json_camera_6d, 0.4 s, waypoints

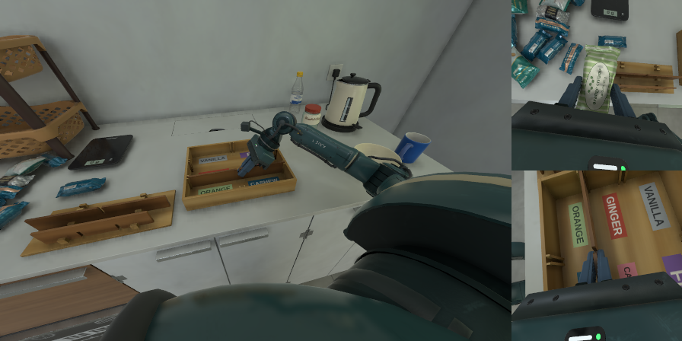R -47 4 571, -63 67 40, -24 -66 72, 5. L -594 67 261, -6 21 98, 100 -6 7, 52. Base. Head -30 42. Camera 1346, 0 -74 -67
{"right": {"position": [-0.047, 0.004, 0.571], "rotation": [-0.744, -0.353, -0.567, -0.236, -0.656, 0.717], "gripper": 0.005}, "left": {"position": [-0.594, 0.067, 0.261], "rotation": [-0.075, -0.977, 0.202, 0.996, -0.062, 0.070], "gripper": 0.052}, "base": [0.000, 0.000, 0.000], "head": [-0.524, 0.733]}

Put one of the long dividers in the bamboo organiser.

{"right": {"position": [-0.030, 0.040, 0.531], "rotation": [-0.743, -0.353, -0.570, -0.246, -0.647, 0.722], "gripper": 0.000}, "left": {"position": [-0.594, 0.067, 0.261], "rotation": [-0.075, -0.977, 0.201, 0.996, -0.062, 0.071], "gripper": 0.051}, "base": [0.000, 0.000, 0.000], "head": [-0.524, 0.733]}
